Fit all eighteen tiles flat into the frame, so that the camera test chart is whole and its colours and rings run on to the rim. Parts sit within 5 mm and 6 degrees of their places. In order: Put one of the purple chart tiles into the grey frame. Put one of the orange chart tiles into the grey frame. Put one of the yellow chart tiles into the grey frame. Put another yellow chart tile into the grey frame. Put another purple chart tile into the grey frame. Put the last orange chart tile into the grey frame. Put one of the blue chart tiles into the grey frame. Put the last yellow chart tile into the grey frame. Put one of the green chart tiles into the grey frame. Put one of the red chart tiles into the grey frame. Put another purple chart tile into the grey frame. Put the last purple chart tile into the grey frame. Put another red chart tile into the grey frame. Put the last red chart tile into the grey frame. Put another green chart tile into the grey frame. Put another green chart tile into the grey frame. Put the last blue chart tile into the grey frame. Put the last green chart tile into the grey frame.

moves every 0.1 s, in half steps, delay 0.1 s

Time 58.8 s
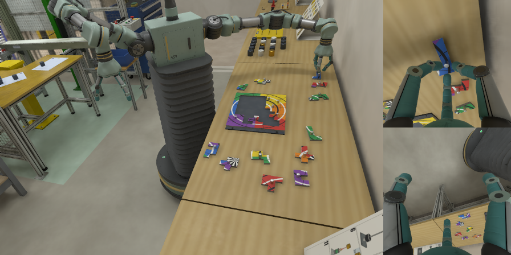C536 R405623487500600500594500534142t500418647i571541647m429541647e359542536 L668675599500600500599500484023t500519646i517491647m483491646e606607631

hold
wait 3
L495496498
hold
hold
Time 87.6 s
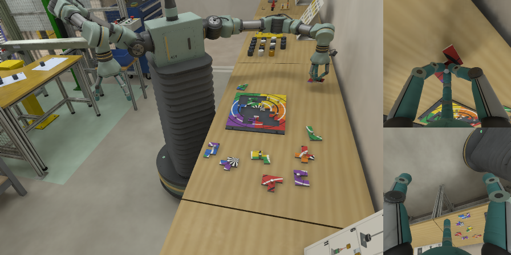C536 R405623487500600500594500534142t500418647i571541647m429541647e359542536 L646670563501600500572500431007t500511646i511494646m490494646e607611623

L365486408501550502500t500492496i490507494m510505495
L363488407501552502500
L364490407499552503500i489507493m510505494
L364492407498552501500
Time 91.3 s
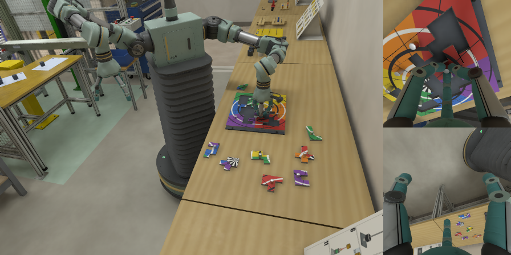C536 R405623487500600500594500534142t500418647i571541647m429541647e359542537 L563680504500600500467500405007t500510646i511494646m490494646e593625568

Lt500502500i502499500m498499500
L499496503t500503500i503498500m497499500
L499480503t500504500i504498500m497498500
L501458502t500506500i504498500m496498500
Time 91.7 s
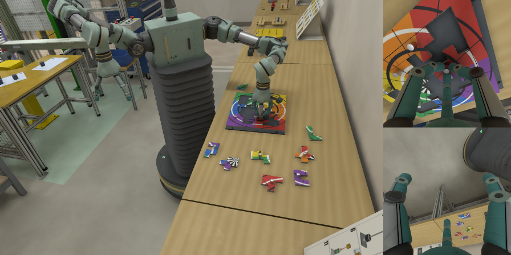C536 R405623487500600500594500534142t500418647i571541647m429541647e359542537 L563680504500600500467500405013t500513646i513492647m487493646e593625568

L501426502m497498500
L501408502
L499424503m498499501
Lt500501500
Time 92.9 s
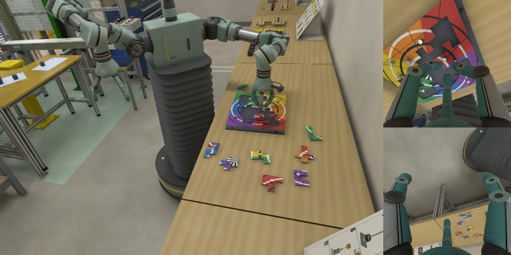C536 R403622482500600500594500535142t500418647i571541647m429541647e356542530 L561666500499600499468499405023t500519646i517490647m483491647e591616562

B531466507
B536460509
B540455510
L499496503 B544452511
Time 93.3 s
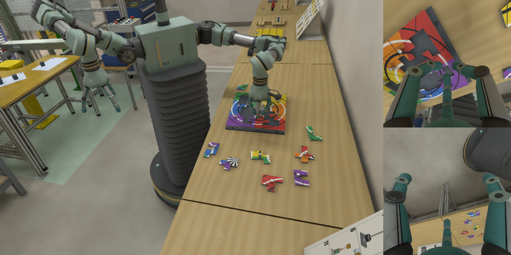C536 R396623461500600500593500537142t500418647i571541647m429541647e348542509 L553666483500600500470500404023t500519646i517490647m483491647e582616546

B547449511
B549447512
B549446512
B549446512
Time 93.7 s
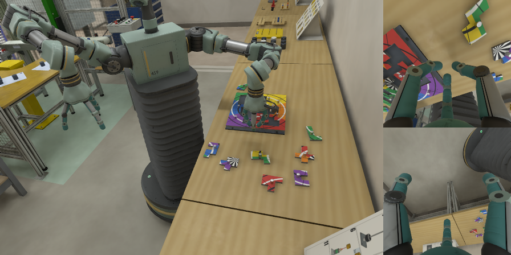C536 R389623436500600500592500540142t500418647i571541647m429541647e341542487 L545666463500600500473500404023t500519646i517490647m483491647e574616530

B548447512
B547449512
B544452511
B540455510
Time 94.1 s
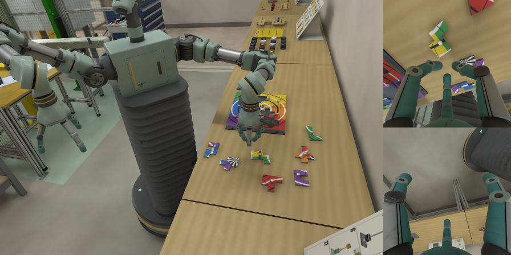C536 R381623408500600500590500543142t500418647i571541647m429541647e331542457 L536665440500600500476500403023t500519646i517490647m483491647e563616508

B535460509
B531466507
B525473506
B519480505
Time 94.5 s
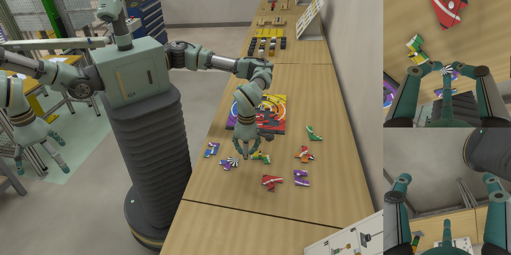C536 R375623386500600500589500545142t500418647i571541647m429541647e324542430 L530665422500600500479500402023t500519646i517490647m483491647e554616488

B512487503
hold
hold
hold
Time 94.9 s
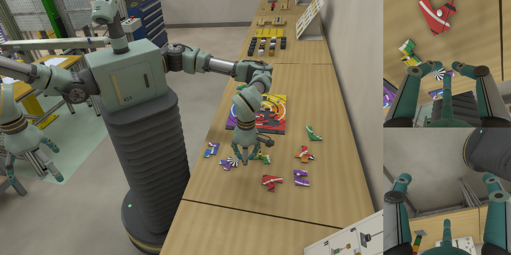C536 R374623381500600501589500546142t500418647i571541647m429541647e323542425 L529666418500600500479500402023t500519646i517490647m483491647e553616485

hold
hold
hold
hold
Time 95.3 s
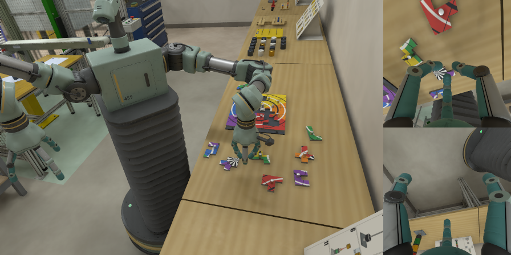C536 R375623382500600500589500546142t500418647i571541647m429541647e323542425 L529666419500600500480500402023t500519646i517490647m483491647e553616485

hold
hold
hold
hold
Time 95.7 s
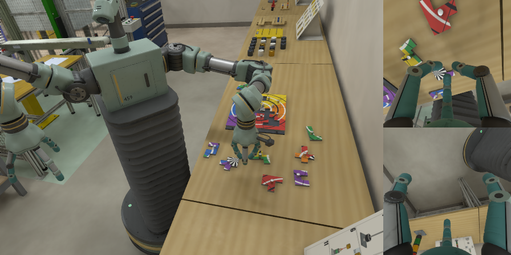C536 R375623382500600500589500546142t500418647i571541647m429541647e323542425 L529665418500600500479500402023t500519646i517490647m483491647e553616485

hold
L490502512500506500500
L478508524500512500500
L461518542500524500500
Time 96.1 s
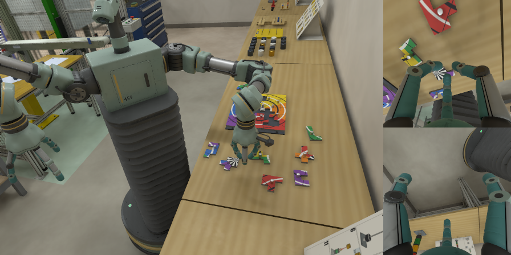C536 R375623382500600500589500546142t500418647i571541647m429541647e323542425 L528666420500600500477500403023t500519646i517490647m483491647e553616485

L447526555500532500500
L442528562500536500500
L443528560500534500500
L454530547500528500500
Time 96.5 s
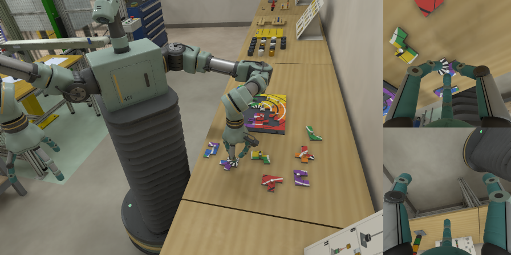C536 R375623382500600500589500546142t500418647i571541647m429541647e323542425 L519671429500600500459500409023t500519646i517490647m483491647e554619490

L469530533500518500500
L485524519500510500500
hold
hold
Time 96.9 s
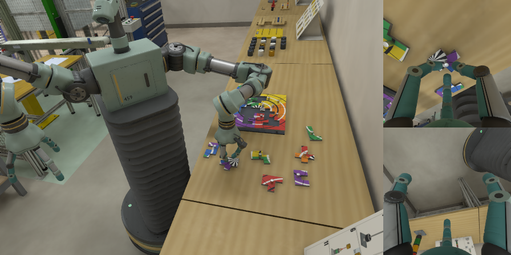C536 R375623382500600500589500546142t500418647i571541647m429541647e323542425 L515675433500600500451500413023t500519646i517490647m483491647e554622491

hold
hold
L502512504
L502526504t500496500i496502500m504502500
L503534505t500495500m505503500
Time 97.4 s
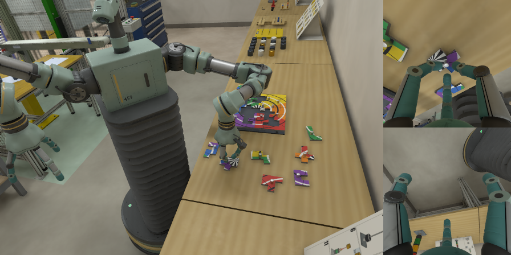C536 R375623382500600500589500546142t500418647i571541647m429541647e323542425 L515677433500600500451500413022t500519646i516491647m484491647e554623492

L502530504t500495500i496502500m505503500
L501520502t500495500i496503500m505503500
Lt500495500i496503500m505503500
Lt500495500i495503500m505503499
